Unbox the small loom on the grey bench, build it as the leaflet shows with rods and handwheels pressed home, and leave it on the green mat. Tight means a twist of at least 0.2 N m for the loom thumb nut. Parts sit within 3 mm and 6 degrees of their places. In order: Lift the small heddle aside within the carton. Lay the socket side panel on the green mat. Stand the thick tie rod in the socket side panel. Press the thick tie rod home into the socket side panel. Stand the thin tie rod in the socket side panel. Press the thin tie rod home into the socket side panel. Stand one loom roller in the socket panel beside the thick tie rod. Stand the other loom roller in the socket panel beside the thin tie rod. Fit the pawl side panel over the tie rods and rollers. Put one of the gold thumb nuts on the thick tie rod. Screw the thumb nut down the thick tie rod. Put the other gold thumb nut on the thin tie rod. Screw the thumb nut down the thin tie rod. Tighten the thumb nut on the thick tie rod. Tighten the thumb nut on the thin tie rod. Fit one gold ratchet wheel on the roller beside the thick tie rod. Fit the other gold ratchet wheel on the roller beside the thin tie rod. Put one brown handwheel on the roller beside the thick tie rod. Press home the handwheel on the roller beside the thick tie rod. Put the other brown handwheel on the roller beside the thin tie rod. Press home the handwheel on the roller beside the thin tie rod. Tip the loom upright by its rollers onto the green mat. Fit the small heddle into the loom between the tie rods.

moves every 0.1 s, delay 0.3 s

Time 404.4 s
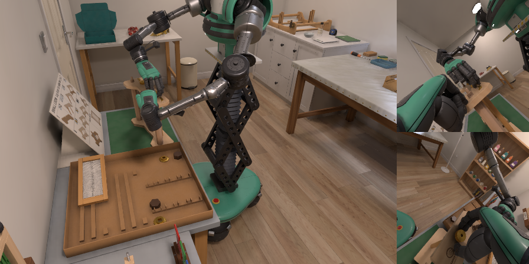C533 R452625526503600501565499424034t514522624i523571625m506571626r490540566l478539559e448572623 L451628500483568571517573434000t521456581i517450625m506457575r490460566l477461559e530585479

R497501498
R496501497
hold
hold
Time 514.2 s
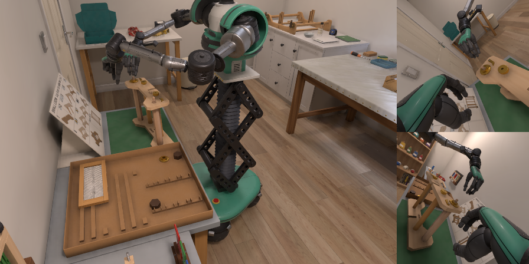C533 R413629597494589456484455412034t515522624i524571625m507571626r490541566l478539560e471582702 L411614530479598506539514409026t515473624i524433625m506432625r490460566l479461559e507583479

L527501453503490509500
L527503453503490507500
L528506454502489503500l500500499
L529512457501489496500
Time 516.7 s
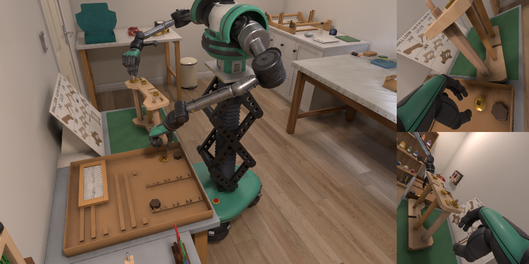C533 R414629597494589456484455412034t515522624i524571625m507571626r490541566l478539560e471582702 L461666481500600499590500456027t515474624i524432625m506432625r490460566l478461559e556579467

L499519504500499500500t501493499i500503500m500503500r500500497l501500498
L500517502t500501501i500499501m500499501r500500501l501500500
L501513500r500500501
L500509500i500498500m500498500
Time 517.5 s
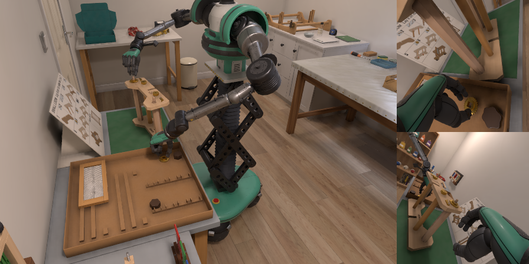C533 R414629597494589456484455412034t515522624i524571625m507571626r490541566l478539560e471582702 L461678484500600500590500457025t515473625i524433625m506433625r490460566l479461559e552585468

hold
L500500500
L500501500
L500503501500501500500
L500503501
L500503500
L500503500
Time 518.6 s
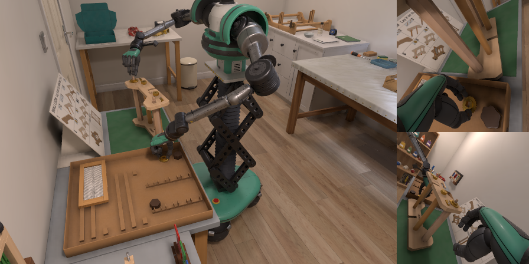C533 R414629597494589456484455412034t515522624i524571625m507571626r490541566l478539560e471582702 L461680485500600500590500456026t515473624i524433625m506433625r490460566l479461559e552586468

L500502500
L500502500
L500502500
L500502500
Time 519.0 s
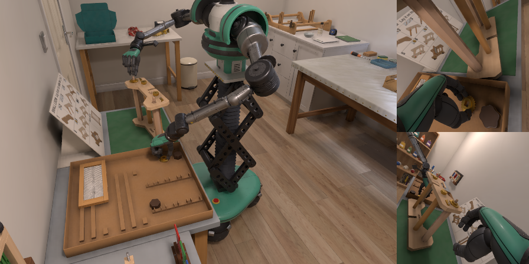C533 R414629597494589456484455412034t515522624i524571625m507571626r490541566l478539560e471582702 L461681484500600500590500456026t515473624i524433625m506433625r490460566l479461559e552587468

L500502500
L500500500
Lm500499501
hold
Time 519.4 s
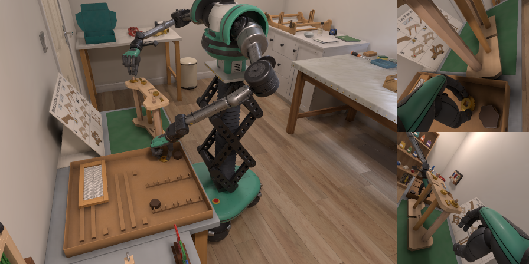C533 R414629597494589456484455412034t515522624i524571625m507571626r490541566l478539560e471582702 L461682484500600500590500456026t515474624i524433625m506433624r490460566l479461559e551587469

hold
Lm500499501
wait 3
Lt500497500i500503500m500502501
Lt500495500i500505500m500504500
Lm500505500
Lt500501500i500505500m500505500
Lt500499500i500501500m500501500
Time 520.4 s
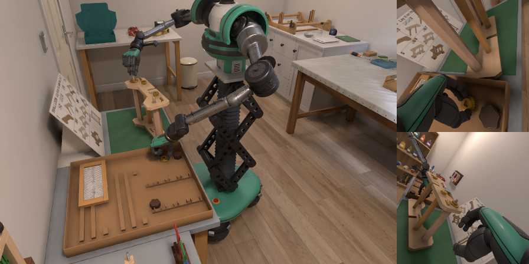C533 R414629597494589456484455412034t515522624i524571625m507571626r490541566l478539560e471582702 L461681484500600500590500456022t515472624i524435625m506435625r490460566l479461559e551587469

Lt500493498i499502499m500501499r500500499
Lt501490498i499502499m500502499r500500497l500499498
Li500503499m500503499l500500497
L500500500i500504499r500500497
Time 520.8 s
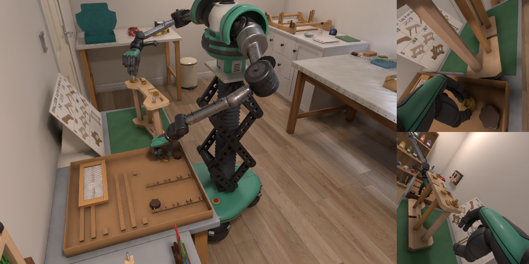C533 R414629597494589456484455412034t515522624i524571625m507571626r490541566l478539560e471582702 L461681484500600500590500456020t515472625i524437625m506438625r490460566l479461559e551587469

L500500500r500499498l500499498
Lr500499498
hold
hold
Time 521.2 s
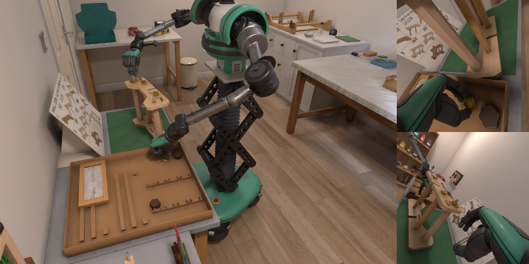C533 R414629597494589456484455412034t515522624i524571625m507571626r490541566l478539560e471582702 L461681484500600500590500456018t515470624i524437625m506437625r490460562l479460556e552587469

L500499500
L500498500
L500498500
L500498500t500494499m500503499r500499499l500500499
L500498500t500496499i500502500m500503499
L500497500t500496499m500504499r500499498l500500498
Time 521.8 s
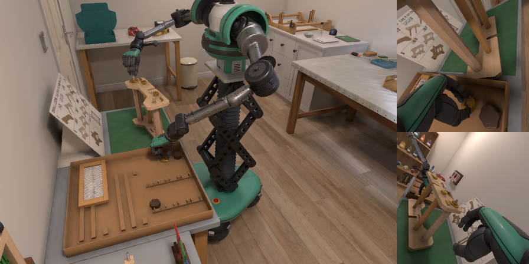C533 R414629597494589456484455412034t515522624i524571625m507571626r490541566l478539560e471582702 L461680484500600500590500456013t516466624i524439625m506439625r490459561l478459555e552587468

L500496500t500498499m500502499r500499497
L500495500m500502500r500500498
L500494500t500499500i500501500m500501500
L500492500t499504502i500500501m500501501r500502508l501502507
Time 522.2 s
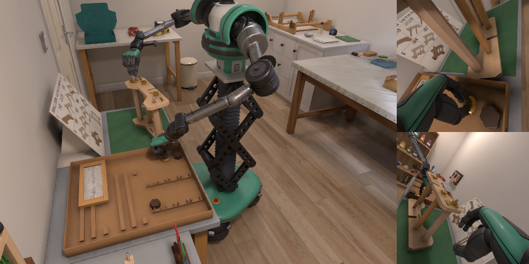C533 R414629597494589456484455412034t515522624i524571625m507571626r490541566l478539560e471582702 L461680484500600500590500456006t516462623i524441625m506441624r490458559l478459554e552586468

L500494500t499501502i500503501m500503501
Lt499499502m500504501
Lt500496500i500506500m500505500
L500500500t500495500i500506500m500505500
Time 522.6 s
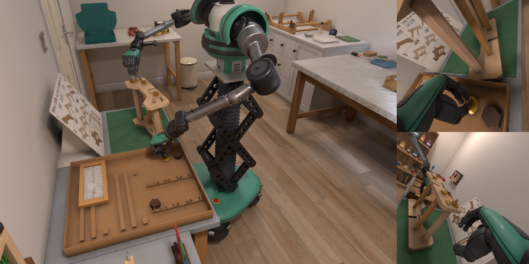C533 R414629597494589456484455412034t515522624i524571625m507571626r490541566l478539560e471582702 L461677484500600500590500456007t515464624i524442625m506443625r490460563l479461557e553585468

L501501501t500497499i500502499m500501499
Lt501492498i499504498m500504498r500500499l500499498
L502501502t501487495i499505497m500506497r500500497l501500497
Lt501489496i499505498r500500498l501500498
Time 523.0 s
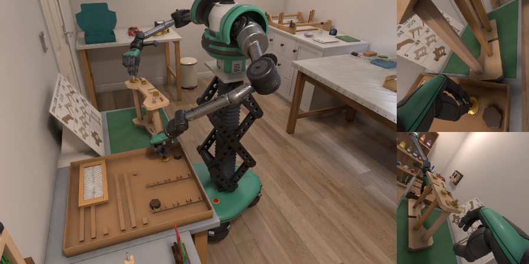C533 R414629597494589456484455412034t515522624i524571625m507571626r490541566l478539560e471582702 L461677484500600500590500456000t515460625i524448626m506448626r490460566l479461560e553585468

Lt500499499i500498500m500497500
Lt500511501i500489501m500488501r500500502l500500501
Lt499517501i501485501m501484501
L500500500i500488500m500487500l500500502
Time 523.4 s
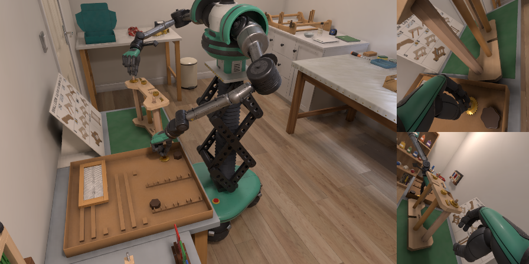C533 R414629597494589456484455412034t515522624i524571625m507571626r490541566l478539560e471582702 L461677485500600500590500456000t516457623i524449625m507449625r490460564l479461558e553585468

Lt500508500m499494500l500500501
hold
Li500499500
hold
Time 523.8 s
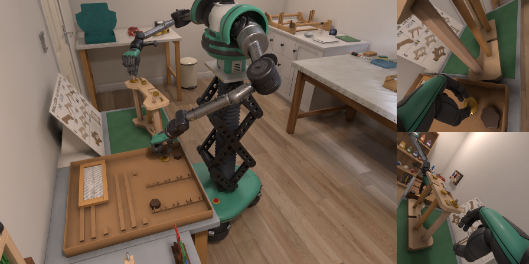C533 R414629597494589456484455412034t515522624i524571625m507571626r490541566l478539560e471582702 L461677485500600500590500456024t515472624i524434625m507433625r490460566l479461559e553585468

hold
L500500500
L500502500
L500504500500499500500
L501504500
L500504500
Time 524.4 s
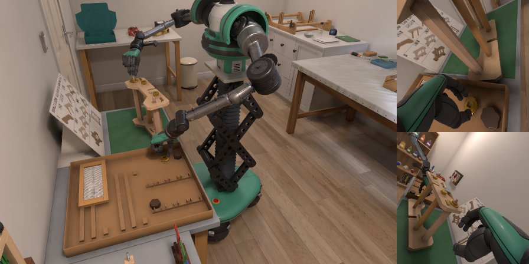C533 R414629597494589456484455412034t515522624i524571625m507571626r490541566l478539560e471582702 L461678485500600500590500456026t515473624i524433625m506433625r490460566l479461559e553585468

L500503500
L500503500
L500502500
L500502500
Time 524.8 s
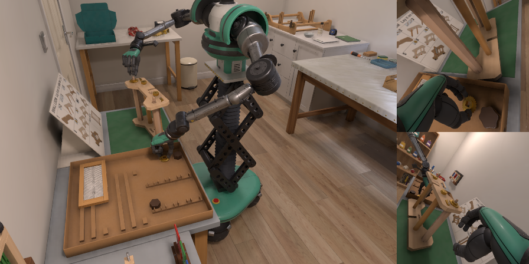C533 R414629597494589456484455412034t515522624i524571625m507571626r490541566l478539560e471582702 L461680485500600500590500457026t515473624i524433625m506433625r490460566l479461559e552586468

L500502500
L500502500
L500502500
L500502500
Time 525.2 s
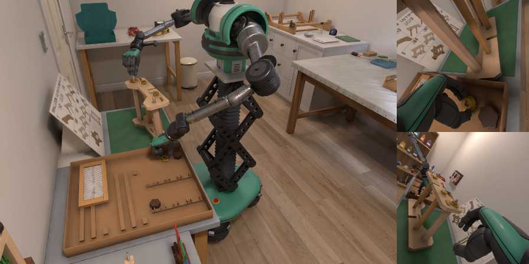C533 R414629597494589456484455412034t515522624i524571625m507571626r490541566l478539560e471582702 L461681485500600500590500457026t515473624i524433625m506433625r490460566l479461559e552586468

L500503500
hold
L500500500
L501499500
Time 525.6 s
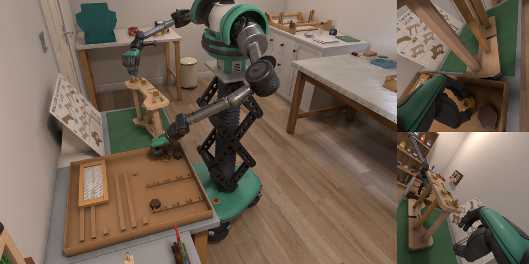C533 R414629597494589456484455412034t515522624i524571625m507571626r490541566l478539560e471582702 L461681485500600500590500457026t515473624i524433625m506433625r490460566l479461559e552587468

hold
Lm500499500
L500500500
hold
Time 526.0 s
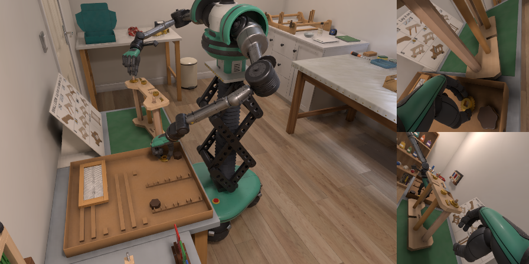C533 R414629597494589456484455412034t515522624i524571625m507571626r490541566l478539560e471582702 L461681485500600500590500457026t515473624i524433625m506433625r490460566l479461559e552587468

hold
L500501500
hold
hold
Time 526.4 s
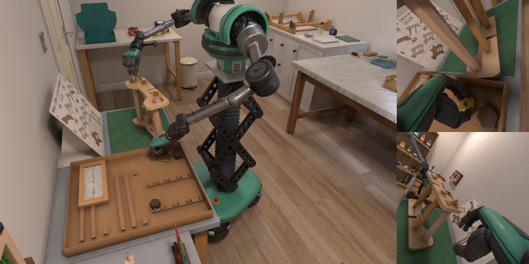C533 R414629597494589456484455412034t515522624i524571625m507571626r490541566l478539560e471582702 L461681485500600500590500457026t515474624i524433625m506433625r490460566l479461559e552587468

L501502499
hold
Lm501500501
hold
L500502500t500498500i500501500m500501501
Lt500496500i500504500m500504500
L501502500t500496500
Lt500501500i500502500m500504500
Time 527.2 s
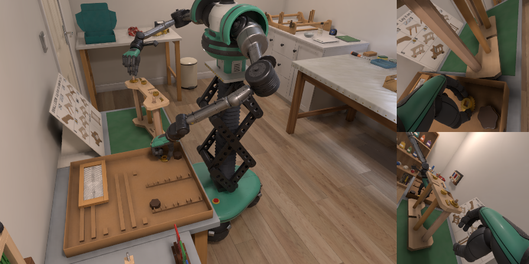C533 R414629597494589456484455412034t515522624i524571625m507571626r490541566l478539560e471582702 L461681485500600500590500457024t515473624i524434625m507434625r490460566l479461559e552587469

Lt500501500i499499500m500504501
hold
Lt500495499i500502499m500499500
Lt501489498i500505499m499501499r500500498l500499499
Lt501485496i499507498m499503498r500500497l500500497
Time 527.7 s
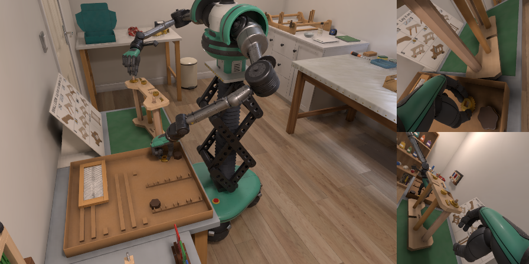C533 R414629597494589456484455412034t515522624i524571625m507571626r490541566l478539560e471582702 L461681485500600499590500457022t515474625i523434625m507438625r490460566l479461559e552587469

Lt501488497l501500497
Lt501488497r500500497l501500497
Lt501487497m500504499r500500497
Ll500500498
Lr500500497l500500498
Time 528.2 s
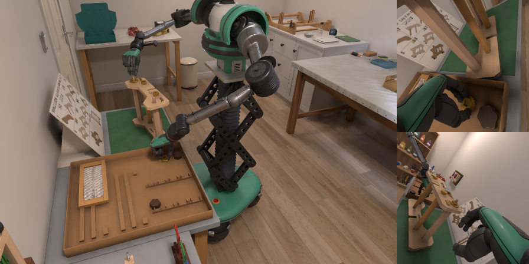C533 R414629597494589456484455412034t515522624i524571625m507571626r490541566l478539560e471582702 L461682485500600500590500457021t515471624i524434625m506438624r491460562l479461556e552587469

hold
L500500500r499499497l500499498
hold
hold
Lr500499499l500499499
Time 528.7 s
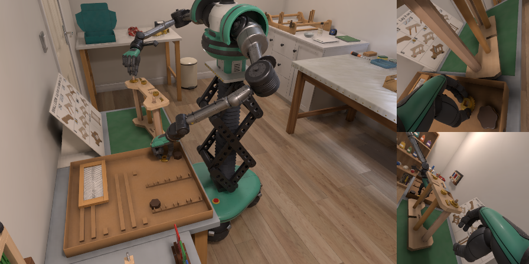C533 R414629597494589456484455412034t515522624i524571625m507571626r490541566l478539560e471582702 L461682485500600500590500457020t515471624i524434625m506438624r491460559l479461553e552587469

Li499508498
Lt501490497i499507499m500502499r500499500l500499500
Lt501496499i500502499m500498500r500500502l501501504
Lt500502500i500499500m500494501r500501506l501503505
Lt500504500i500498500m500494501l501502506
Lt500505500i500498500m501494501
Lt500503500m501494501r500500502l500500503
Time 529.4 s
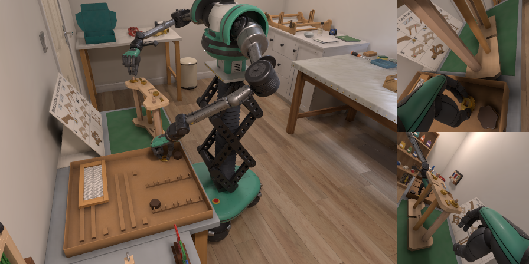C533 R414629597494589456484455412034t515522624i524571625m507571626r490541566l478539560e471582702 L461681485500600500590500457021t515471624i524433626m506437624r490459558l479460554e552587469

Lt500501500r500500502
Lm500495501r500500502
L500498500t500501500i500499500m500495501r500500502
L500494500
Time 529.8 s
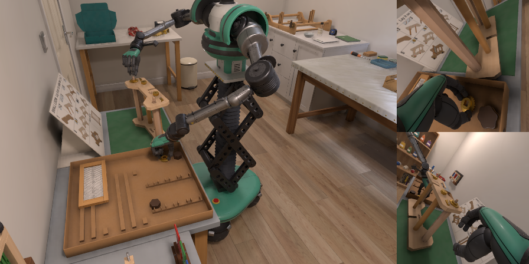C533 R414629597494589456484455412034t515522624i524571625m507571626r490541566l478539560e471582702 L461681485500600500590500457030t515476624i524431625m507431625r490460564l479461559e552587469

L500487500t500503500i500497500m500497500
L500480500t500502500i500498500m500501500
L500476500t500504500i500496500m500499500
L500476500
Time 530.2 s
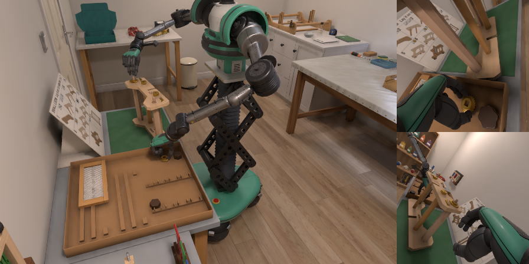C533 R414629597494589456484455412034t515522624i524571625m507571626r490541566l478539560e471582702 L461679485500600500590500457034t515477624i524430626m507426626r490460566l479461560e553586468

L500484500
L500493500
hold
hold
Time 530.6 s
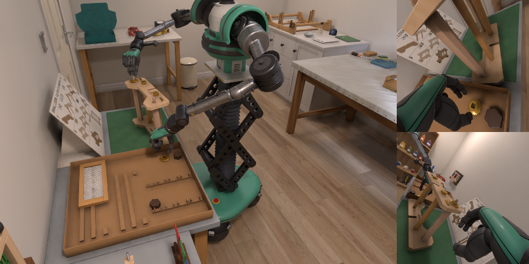C533 R414629597494589456484455412034t515522624i524571625m507571626r490541566l478539560e471582702 L461670485500600499590500457040t515480624i524426626m507425626r490460566l479461560e555581467

hold
Lt501505501i499494501m499506497
Lt500515502i496483502m498519484
Lt500525500i495474499m499529466
Lt500525498i494477497m501523460
Li495487497m501510468
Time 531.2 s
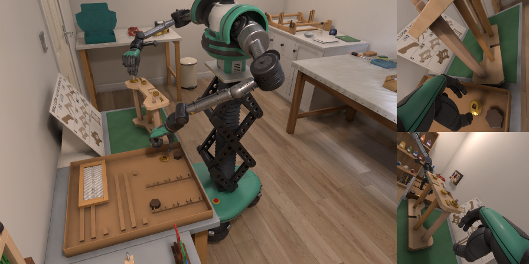C533 R414629597494589456484455412034t515522624i524571625m507571626r490541566l478539560e471582702 L461670485500600500590500457043t515484625i523422626m506430623r490460566l479461560e555581467

Lt500507498m501502487
Lm500500494
Li499499500m500500497
hold
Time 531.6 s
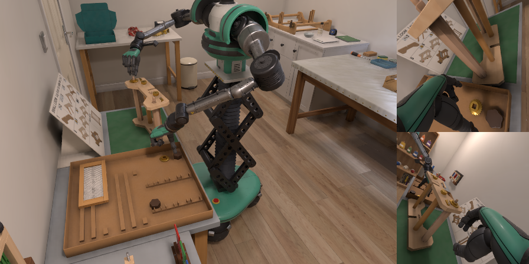C533 R414629597494589456484455412034t515522624i524571625m507571626r490541566l478539560e471582702 L461670485500600500590500457070t515510624i516395624m506457578r490460566l479461560e555581467

hold
hold
hold
hold
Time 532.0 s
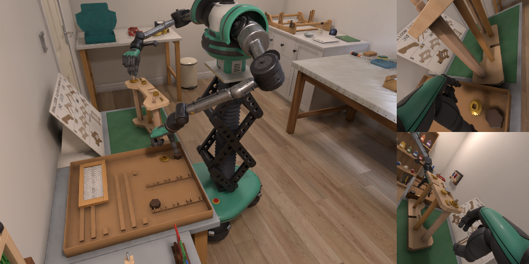C533 R414629597494589456484455412034t515522624i524571625m507571626r490541566l478539560e471582702 L461670485500600500590500457071t515512623i515394624m506457574r490460566l479461560e555581467

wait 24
Lt500493501i500508502
L500501500t500491502i500510503m500500499
L500502500t500495501i500506501m500499500
L500502500t500495500i500505500
L500502500
L500503500t500496500i500504500
L500504500t500495500i500504500
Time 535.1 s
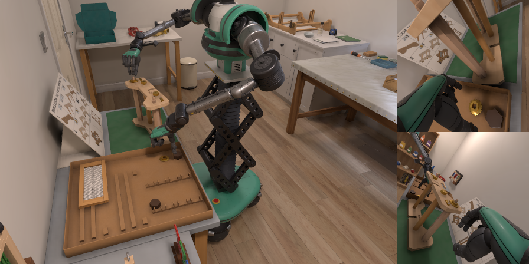C533 R414629597494589456484455412034t515522624i524571625m507571626r490541566l478539560e471582702 L461671485500600500590500457060t515504625i515403626m506456574r490460566l479461560e555581467

L500505500t500495499i500504498
L500505500t500496497i500504496
L500505500t500495493i500505492
L499505500t500496493i500505492
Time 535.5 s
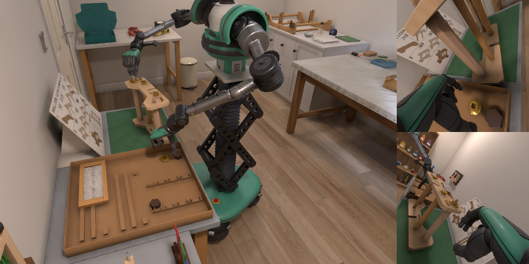C533 R414629597494589456484455412034t515522624i524571625m507571626r490541566l478539560e471582702 L461672485500600500590500457051t515498624i515409626m506456574r490460566l479461560e554582467

L499505500t500497494i500504492
L500505499t500495494i500502497
L500506499t500495498i500503500m500501499r500500499l500499499
L499507500t500498496i500502496m500501500r500500501l500499500
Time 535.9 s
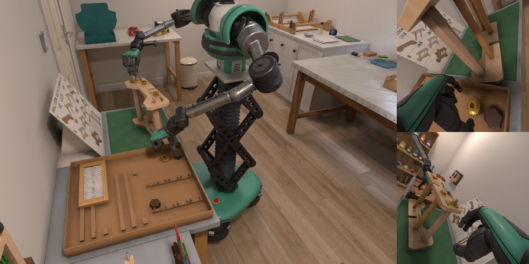C533 R414629597494589456484455412034t515522624i524571625m507571626r490541566l478539560e471582702 L461674485500600500590500457041t515492617i515416616m506456574r490460566l479461560e554583468

L499507500t501496493i501504493
L500506499r500500501
L500506499t501497496i501504497
L499507500t500496499i500504500
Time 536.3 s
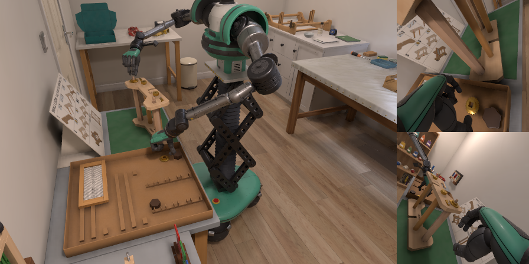C533 R414629597494589456484455412034t515522624i524571625m507571626r490541566l478539560e471582702 L461677485500600500590500457034t515487612i516420612m506457574r490460566l478461559e553585468

L499508500t500495499i500505500
L500508500i500505500l500501500
L500508499t501496500i501504500
L500505500
